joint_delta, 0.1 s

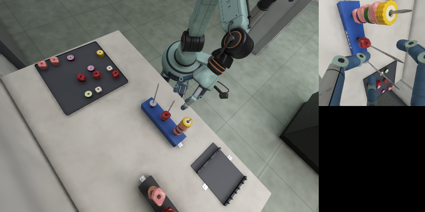R joints -22 -14 106 -37 57 102, 457 42 242, 50 -27 -82, 28 -84 45, 67, tips 0 -12 146, 50 29 147, -47 27 147. Torso joints 63. Base. Camera 773 -45 743, -44 0 -90, -32 93 16

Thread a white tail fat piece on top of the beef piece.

R550478422594575365501t500500500i500500500m500501500 B500500500
